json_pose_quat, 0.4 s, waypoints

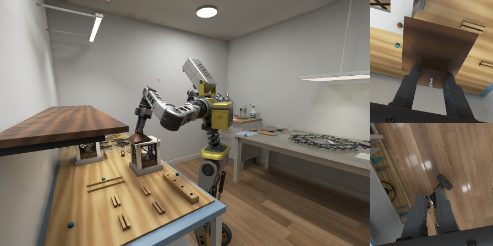R 329 -349 290, 0 0 -100, -56 -83 0, 14. L 274 439 299, 16 31 -94, -88 47 0, 33. Base. Camera -348 1115 486, 45 -88 -17, -89 -45 -1
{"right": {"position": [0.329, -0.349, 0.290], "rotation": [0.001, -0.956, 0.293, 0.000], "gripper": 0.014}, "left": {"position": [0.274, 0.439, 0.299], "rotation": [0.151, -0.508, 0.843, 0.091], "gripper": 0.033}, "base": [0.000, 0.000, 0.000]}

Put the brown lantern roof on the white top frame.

{"right": {"position": [0.330, -0.349, 0.290]}, "left": {"position": [0.329, 0.345, 0.300], "rotation": [0.150, -0.497, 0.850, 0.089], "gripper": 0.023}}
